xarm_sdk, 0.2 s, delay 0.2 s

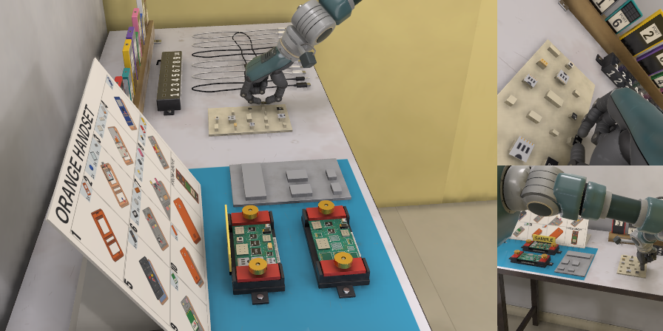R 503 -447 17, 0 -17 -98, 100 -8 1, 2, tips 18 33 107, 18 57 108, 7 43 71, -10 41 63, -21 39 57. Base. Camera 631 740 616, -7 -84 -54, -100 9 -2
arm.set_servo_cartesian([502.8, -446.9, 16.7, 179.3, 9.9, 85.5])
arm.set_gripper_position(16)
arm.move_thumb(17.8, 33.4, 106.9)
arm.move_index(18.4, 57.1, 108.1)
arm.move_middle(6.6, 43.4, 70.7)
arm.move_ring(-9.5, 40.7, 62.8)
arm.move_little(-21.3, 39.4, 57.0)
base.move(0.0, 0.0, 0.0)

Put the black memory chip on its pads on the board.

arm.set_servo_cartesian([503.0, -447.2, 23.5, 179.3, 10.0, 85.5])
arm.set_gripper_position(0)
arm.move_thumb(18.0, 35.6, 105.8)
arm.move_index(18.5, 55.2, 106.9)
arm.move_middle(6.6, 43.4, 70.3)
arm.move_ring(-9.6, 40.8, 63.0)
arm.move_little(-21.2, 39.5, 56.3)
